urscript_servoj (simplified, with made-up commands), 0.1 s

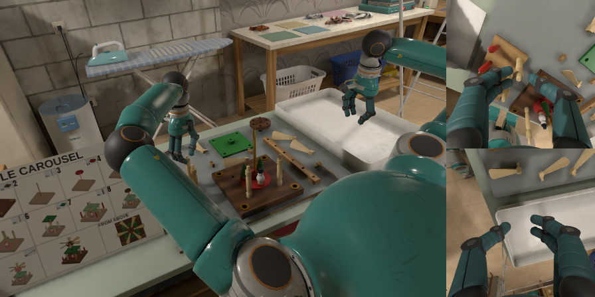R joints 131 121 -71 127 -68 104 -126, 354 -405 202, 12 -8 -99, 95 -29 14, 32, tips 0 -25 145, 12 24 146, -12 24 147. L joints 138 46 -94 68 -67 89 -20, 606 82 147, 1 0 -100, 34 -94 1, 24, tips 0 21 145, 12 -20 147, -12 -20 146. Torso joints 345. Base. Camera -108 403 671, 70 -45 -55, -58 -81 -8
right: servoj([2.2875, 2.1089, -1.2434, 2.2097, -1.1923, 1.8173, -2.1913])
right: rq_move(190)
right: set_thumb([0.000, -0.025, 0.145])
right: set_index([0.012, 0.024, 0.146])
right: set_middle([-0.012, 0.024, 0.147])
left: servoj([2.4113, 0.8062, -1.6372, 1.1951, -1.1639, 1.5619, -0.3556])
left: rq_move(206)
left: set_thumb([0.000, 0.021, 0.145])
left: set_index([0.012, -0.020, 0.147])
left: set_middle([-0.012, -0.020, 0.146])
set_torso([0.345])
set_base([0.000, 0.000, 0.0000])

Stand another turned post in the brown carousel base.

right: rq_move(189)
right: set_middle([-0.012, 0.025, 0.147])
left: servoj([2.3937, 0.8092, -1.6406, 1.2139, -1.1742, 1.5391, -0.3463])
left: rq_move(205)
left: set_index([0.012, -0.021, 0.147])
set_base([0.000, 0.000, 0.0001])
